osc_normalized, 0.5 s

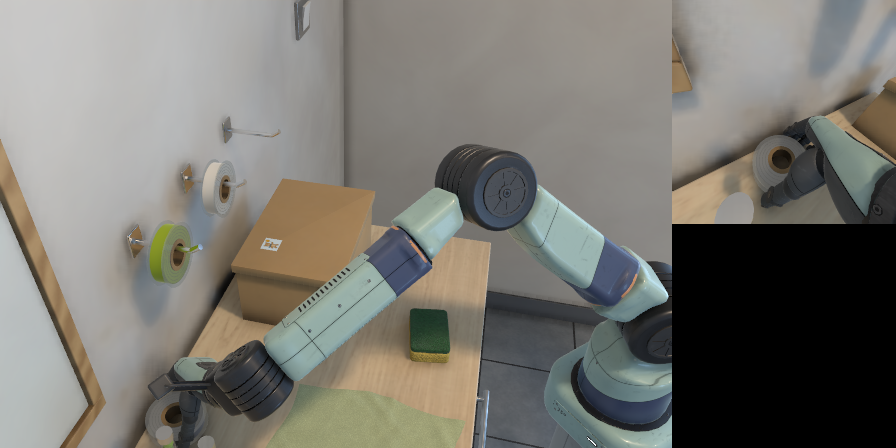R 705 -275 880, 42 -10 -90, -13 -99 5, 90, tips 15 -6 125, 21 101 126, 4 97 125, -12 93 122, -27 89 109. Camera 763 318 1658, -39 -69 -61, -86 50 -1

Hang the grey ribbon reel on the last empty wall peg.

[-0.199, 0.008, 0.293, -0.078, -0.231, -0.139, -0.47, 0.000, 0.055, 0.004, 0.000, -0.040, 0.014, 0.000, -0.040, 0.001, 0.002, -0.005, -0.003, 0.000, 0.000, 0.000]
